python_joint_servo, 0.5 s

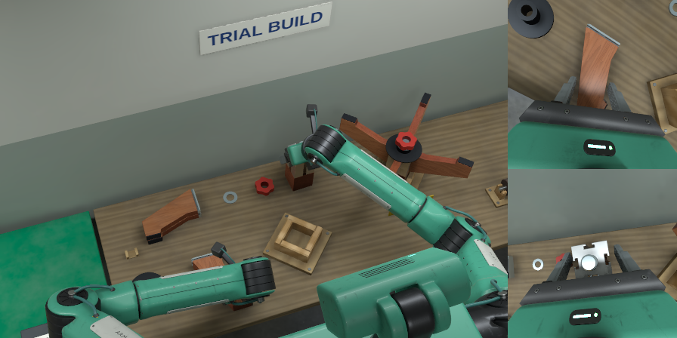R joints 47 22 -44 85 -153 81 36, 754 -160 902, 54 3 -84, 4 -100 -1, 82. L joints 67 32 -100 119 -144 92 113, 493 113 838, 43 16 -89, 34 -94 -1, 62. Torso joints 673. Base. Camera -244 327 2368, 55 -20 -81, -32 -95 2
right.servo_j([0.816, 0.377, -0.769, 1.490, -2.674, 1.407, 0.635])
right.gripper.move(0.082)
left.servo_j([1.166, 0.552, -1.748, 2.081, -2.515, 1.610, 1.974])
left.gripper.move(0.062)
torso.move(0.673)
base.move(0.000, 0.000, 0.000)

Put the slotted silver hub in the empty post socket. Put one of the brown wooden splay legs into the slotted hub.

right.servo_j([0.826, 0.383, -0.787, 1.477, -2.663, 1.392, 0.642])
right.gripper.move(0.072)
left.servo_j([1.167, 0.553, -1.747, 2.083, -2.514, 1.610, 1.974])
